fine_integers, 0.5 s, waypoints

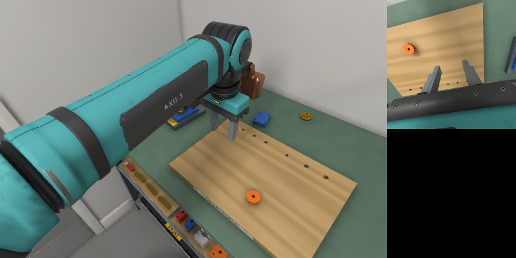R 643 198 149, 0 1 -100, -16 99 1, 48. Camera 359 -126 560, 38 63 -68, 81 -58 -8
64350,19808,14928,2517,-31271,-99,4783

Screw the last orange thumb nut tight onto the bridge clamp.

62336,5690,6866,10778,-29484,-58,4782
